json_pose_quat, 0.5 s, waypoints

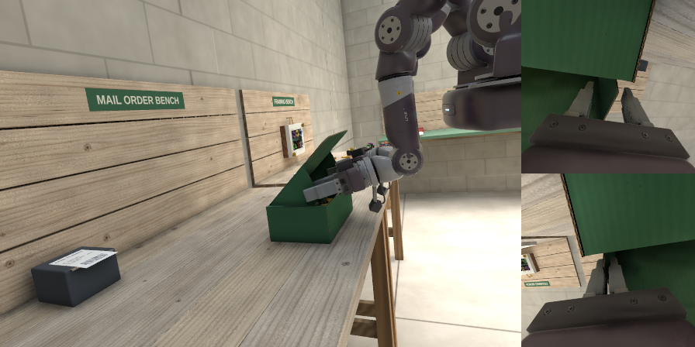R 450 -117 126, 95 -20 -23, 21 98 1, 11. L 450 135 126, 94 24 -23, -24 97 0, 51. Base. Camera 213 885 301, 43 -89 -15, -90 -41 -13
{"right": {"position": [0.450, -0.117, 0.126], "rotation": [0.616, 0.085, 0.780, -0.063], "gripper": 0.011}, "left": {"position": [0.450, 0.135, 0.126], "rotation": [0.614, -0.098, 0.780, 0.074], "gripper": 0.051}, "base": [0.000, 0.000, 0.000]}

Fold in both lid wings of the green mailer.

{"right": {"position": [0.450, -0.118, 0.124], "rotation": [0.612, 0.086, 0.783, -0.067], "gripper": 0.010}, "left": {"position": [0.438, 0.139, 0.131], "rotation": [0.588, -0.074, 0.806, 0.009], "gripper": 0.055}}
